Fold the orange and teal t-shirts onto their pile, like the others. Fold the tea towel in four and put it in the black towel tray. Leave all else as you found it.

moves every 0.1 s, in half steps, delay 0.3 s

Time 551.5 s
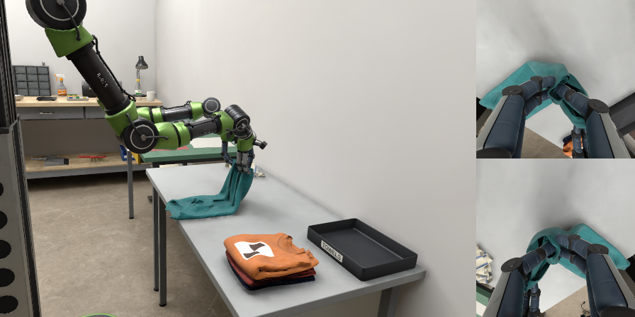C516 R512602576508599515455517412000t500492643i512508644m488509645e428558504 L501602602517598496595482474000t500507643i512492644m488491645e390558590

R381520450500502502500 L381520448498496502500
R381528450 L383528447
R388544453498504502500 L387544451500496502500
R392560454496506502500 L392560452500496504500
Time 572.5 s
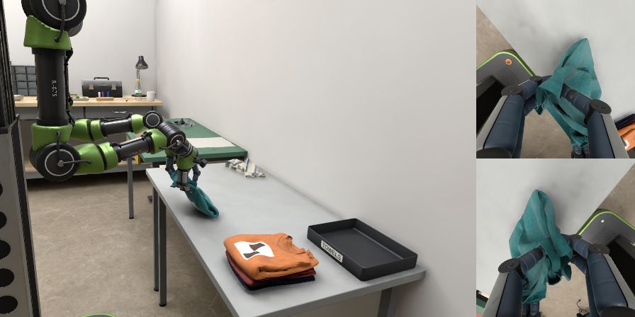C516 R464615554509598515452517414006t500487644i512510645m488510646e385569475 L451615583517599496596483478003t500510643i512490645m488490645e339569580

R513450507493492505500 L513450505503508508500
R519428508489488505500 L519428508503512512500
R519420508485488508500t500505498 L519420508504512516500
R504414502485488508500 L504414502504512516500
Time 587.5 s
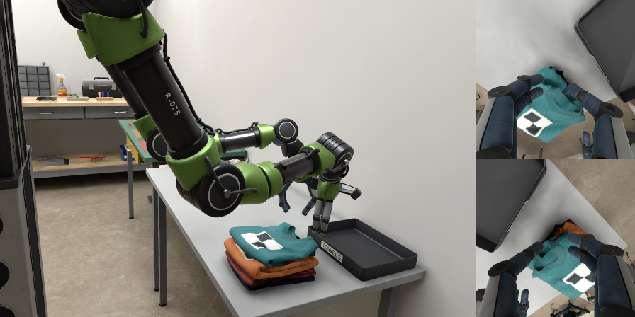C516 R563607474495600498466497406038t500472646i512527647m488527646e489559408 L549607504495600498592504462038t500528646i512473647m488473647e451558493

hold
L496494502500502500500
hold
hold
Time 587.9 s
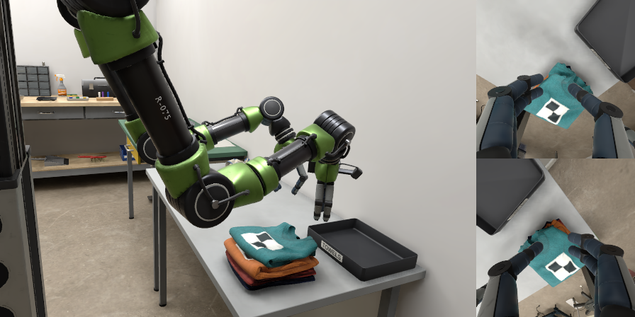C516 R560593466500600500479501402038t500472646i512527647m488527646e486561403 L541593507500600500586500449038t500528646i512473647m488473647e446561493

hold
hold
R498498498
R498498498
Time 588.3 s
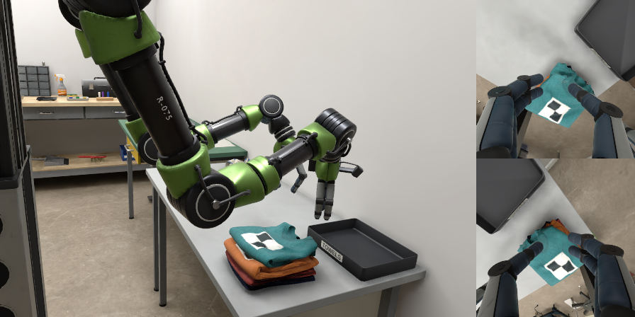C516 R560592466500600500480500402038t500472646i512527647m488527646e486561403 L541592508500600500585500448038t500528646i512473647m488473647e446561493

hold
hold
hold
R488500514498486498500t500504500i500496500m500496500 L491500513500506500500t500496500i500504500m500504500
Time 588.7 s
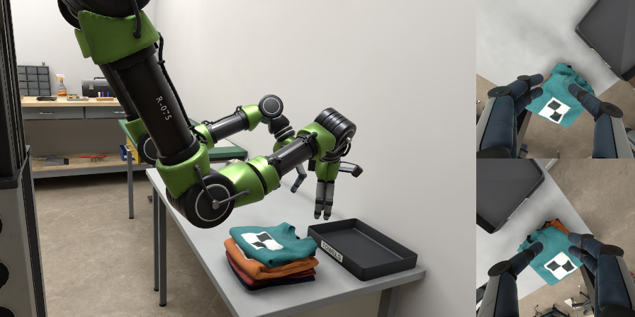C516 R560592465500600500480500402038t500472646i512527647m488527646e486561403 L541592508500600500586500448038t500528646i512473647m488473647e446561493

R477500529494472497500t500505500i500495500m500495500 L483500528500514500500t500496499i500503499m500503499
R469500542489460495500t500501500i500499500m500499500 L479502541500520500500t500497500i500503500m500503500
R467500548487456495500t500505498i500496499m500497499 L475502547500522500500t500496499i500503500m500503500
R466500550487454493500t500501500i500498500m500498500 L475504547500522500500t500491497i500507498m500507498
R466500550487454495500t500505499i500496499m500496499 L475504547500522500500t500498500i500501500m500501500
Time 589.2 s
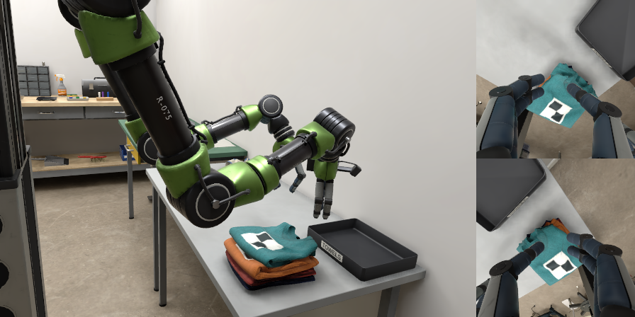C516 R558592467501600499485499401032t500475646i512524647m488524646e486561404 L540593509500600500584500446033t500525645i512475646m488476646e446561494

R465498548487454493500t500509497i500493498m500493498 L475504547500522500500t500503502i500498501m500498501
R465500548487456495500t500499501i500501501m500500501 L475502547500522500500t500505502i500497501
R465500548487456495500 L475502547500522500500
R465500548487456495500 L475502547500522500500
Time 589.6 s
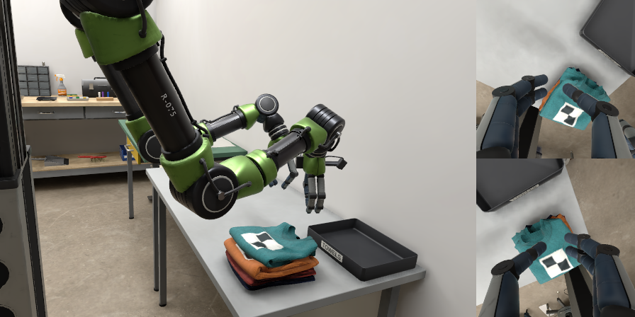C516 R554593474505600493509492401026t500478645i512521646m488522646e487559409 L537593516500600500577500437022t500519644i512480645m488480645e445561497

R464500549489454495500 L475504547500522500500
R465500548489454493500m500501500 L475504547500522500500
R464500549489454495500 L475504545500524500500
R465500548487454493500 L475502547500524500500
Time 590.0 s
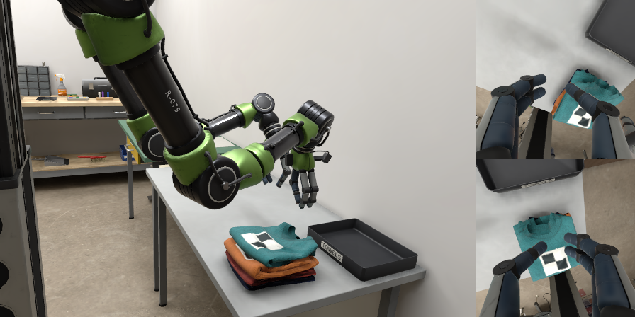C516 R549593482510599487532485406026t500478646i512522647m488521647e488557415 L533594524500600500569500428030t500524646i512477646m488477647e445560500

R465500548487456495500 L475502545500524500500
R465500546487456495500 L475504547500522500500
R465500548487454495500 L475504545500522502500
R463500547487454495500 L475504545500522502500
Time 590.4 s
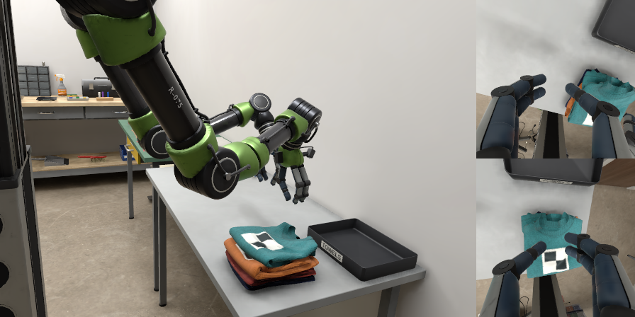C516 R544593490516597485553478418028t500477646i512522647m488522647e488554421 L530595531500600500560500420030t500524646i512477646m488477647e445559504

R465500546489454493500 L475502545500522500500
R465500544489458495500 L477502545500522500500
R476498531491468495500 L482500532
R484498516
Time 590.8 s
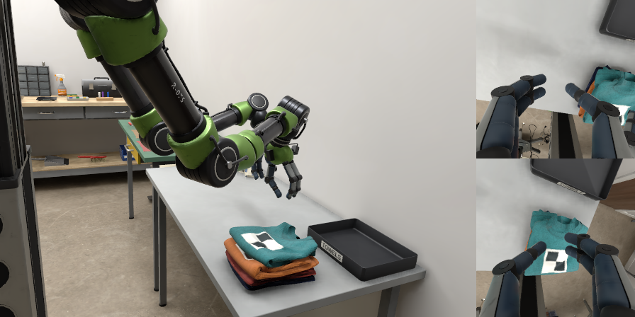C516 R539593497523596482570471435028t500477646i512522647m488522647e487551427 L526596539500600500550500413030t500524646i512477646m488477647e446558507

R493498505
hold
hold
hold
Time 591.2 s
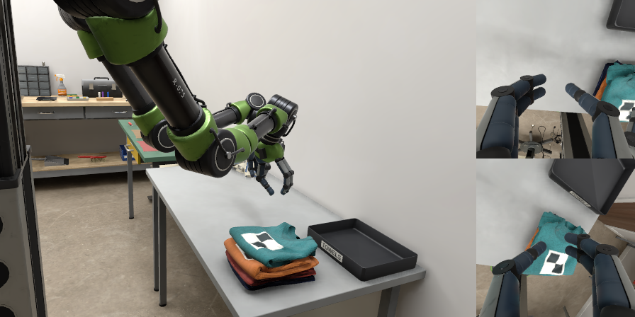C516 R535594503529594482580466451028t500477646i512522647m488522647e486548432 L523596545500600500542500409030t500524646i512477646m488477647e447557511

hold
hold
R502500498
R502500496
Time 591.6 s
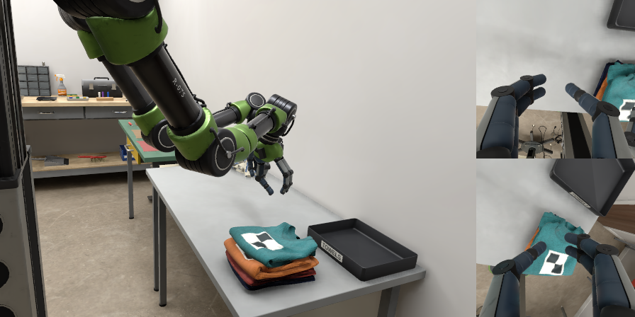C516 R535594503529594482581466452028t500477646i512522647m488522647e486548433 L523596545500600500541500409030t500524646i512477646m488477647e447556511

hold
hold
hold
hold
B501502500
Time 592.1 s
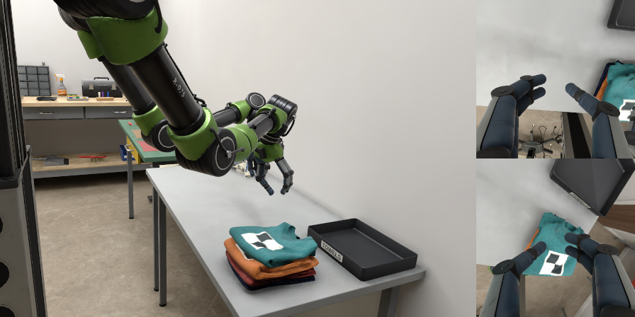C516 R535594503529594482581466452028t500477646i512522647m488522647e486548433 L523596545500600500541500409030t500524646i512477646m488477647e447556511

B503506501
B506512502
B509519504
B513526505
R498500504500500500500 L498502504 B516532506
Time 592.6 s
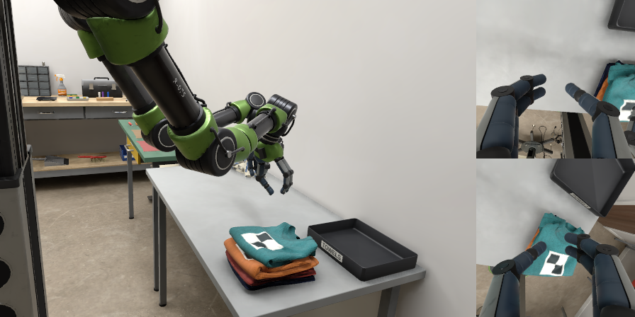C516 R535594505529594482581466452028t500477646i512522647m488522647e486548434 L523596546500600500541500409030t500524646i512477646m488477647e447556512

B519538506
B521544507
B524549509
B526553510
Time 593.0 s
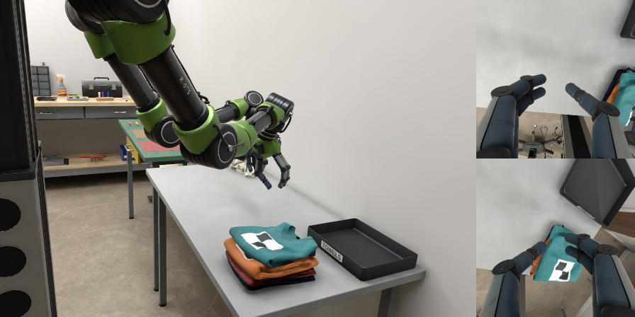C516 R534594519529594483582466453028t500477646i512522647m488522647e487548446 L522596561500600500543500410030t500524646i512477646m488477647e446556523

B528557510
R498498500 B530561510
B531564511
B532566512
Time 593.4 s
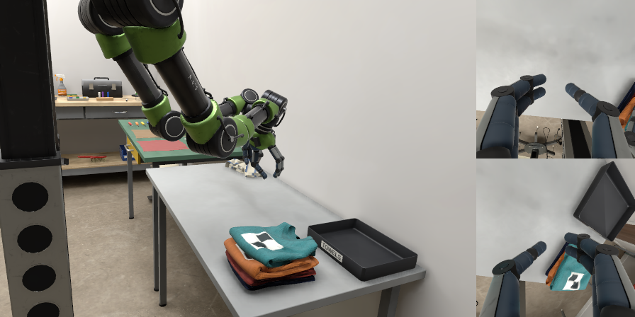C516 R532594545530594484583466455028t500477646i512522647m488522647e487548469 L519596586500600500545500411030t500524646i512477646m488477647e445556546

B533567512
B533568512
B533569513
B533568513
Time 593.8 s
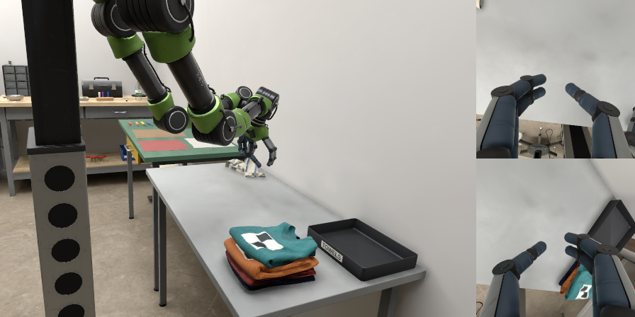C516 R529594579530594485584466458028t500477646i512522647m488522647e486548500 L514596619500600500548500412030t500524646i512477646m488477647e441556576

B533567512
B532565511
B531563511
B529559511
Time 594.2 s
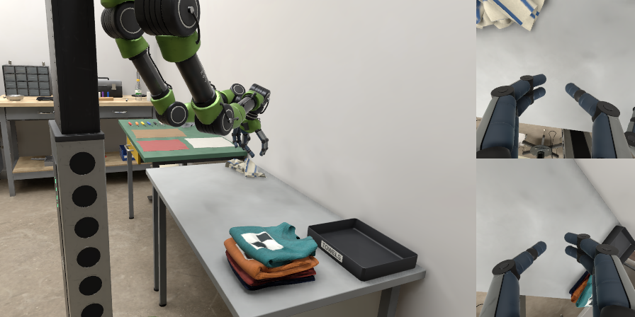C516 R524594614531594486586466461028t500477646i512522647m488522647e484548534 L508596654500600500551500414030t500524646i512477646m488477647e437556608

B527556510
B525552509
B523547508
B520541508
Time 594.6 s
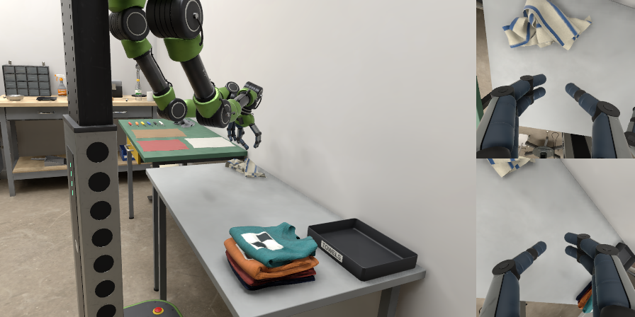C516 R519594646531594487587466464028t500477646i512522647m488522647e481548565 L502596686500600500554500416030t500524646i512477646m488477647e432556638

B518535507
B515530505
B512523504
B508517503
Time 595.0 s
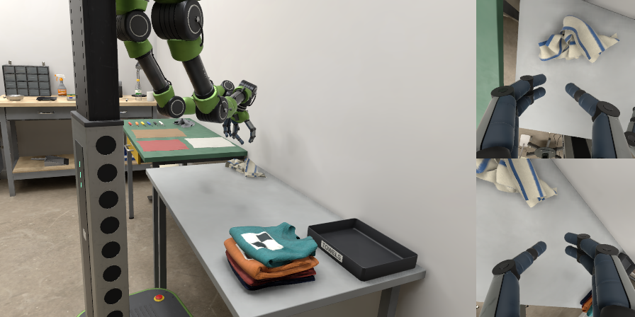C516 R514594670532594487588466466028t500477646i512522647m488522647e478548589 L496596709500600500556500417030t500524646i512477646m488477647e427557660

B505510502
hold
hold
hold
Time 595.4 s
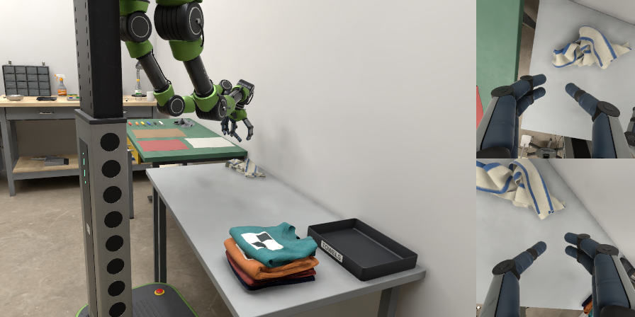C516 R512594681532594488588466467028t500477646i512522647m488522647e477548601 L493596720500600500557500418030t500524646i512477646m488477647e424557672

hold
hold
hold
hold
